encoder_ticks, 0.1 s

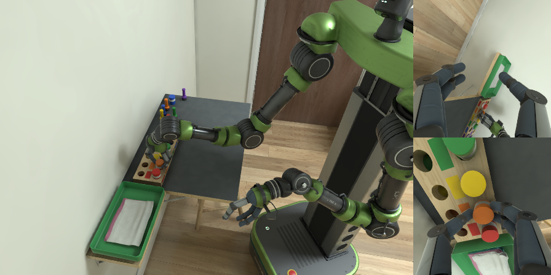R joints 4 27 87 -22 -81 -147, 669 -307 54, 0 0 -100, -76 64 0, 26, tips 0 -22 145, 12 21 146, -12 22 146. L joints -28 -17 139 -41 -46 -146, 499 110 162, 71 0 -71, 71 0 71, 60, tips 0 39 145, 12 -38 146, -12 -38 147. Torso joints 506. Base. Camera 764 595 1045, -24 -68 -69, -95 33 0
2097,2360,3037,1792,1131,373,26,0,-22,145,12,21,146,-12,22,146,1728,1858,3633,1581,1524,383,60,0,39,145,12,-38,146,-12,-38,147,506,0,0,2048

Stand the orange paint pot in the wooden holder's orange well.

2097,2359,3037,1792,1131,373,11,0,-15,143,12,14,144,-12,15,144,1728,1858,3633,1581,1524,383,60,0,39,145,12,-38,146,-12,-38,147,506,0,0,2048
